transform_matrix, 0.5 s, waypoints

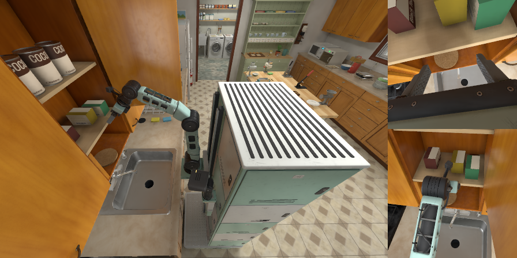R 666 -137 315, 69 0 -72, 0 -100 0, 90. Camera 219 496 809, -1 -73 -69, -100 1 0
matrix: 0.722 -0.004 0.692 0.666 -0.003 -1.000 -0.002 -0.137 0.692 -0.001 -0.722 0.315; gripper: 0.090

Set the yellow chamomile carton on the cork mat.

matrix: 0.589 -0.002 0.808 0.711 -0.002 -1.000 -0.001 -0.141 0.808 -0.001 -0.589 0.319
